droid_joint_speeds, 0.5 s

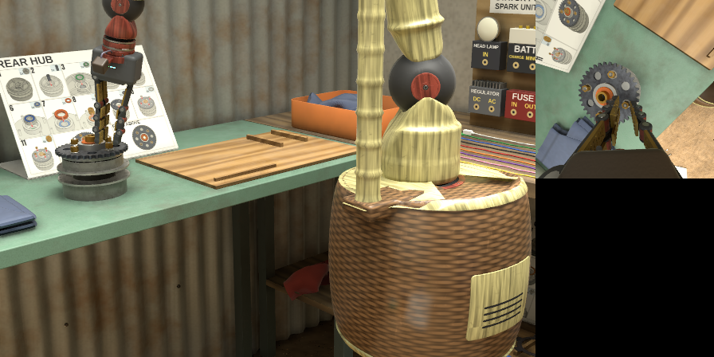R joints -50 10 31 85 -9 43 102, 461 472 975, 22 8 -97, -69 -69 -21, 21. Torso joints 155. Base. Camera -975 1071 1306, 79 -55 -27, -57 -82 -1

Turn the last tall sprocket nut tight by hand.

[0.00, 0.02, -0.05, 0.05, -0.01, -0.02, -2.18, 0.84, 0.000, 0.000, 0.000, 0.000]
